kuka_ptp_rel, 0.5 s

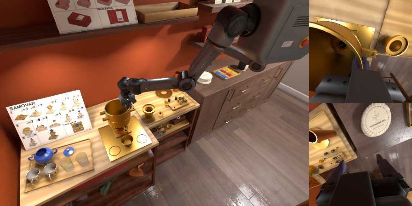R joints 18 -7 -36 87 19 -106 17, 464 0 1092, 0 0 -100, 0 -100 0, 94. L joints 7 18 70 67 -18 -88 -41, 223 695 970, 0 -5 -100, 21 -98 4, 8. Torso joints 703. Base. Camera -566 763 1732, 71 -22 -67, -28 -96 3

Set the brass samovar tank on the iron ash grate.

L: PTP_REL {A1 -0.22, A2 0.28, A3 -0.38, A4 -2.11, A5 0.19, A6 1.97, A7 -0.09}
L: GRIP(0.0)
